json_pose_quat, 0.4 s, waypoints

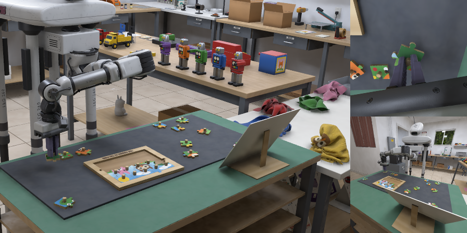R 491 -357 69, 1 0 -100, 3 -100 0, 10. Base. Camera 1732 -1289 750, -57 75 -33, 78 62 5
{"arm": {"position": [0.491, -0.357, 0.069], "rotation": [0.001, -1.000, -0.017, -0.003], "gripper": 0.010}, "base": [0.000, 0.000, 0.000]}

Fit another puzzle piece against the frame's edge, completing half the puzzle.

{"arm": {"position": [0.591, -0.237, 0.081], "rotation": [0.000, -0.996, -0.088, -0.001], "gripper": 0.000}}
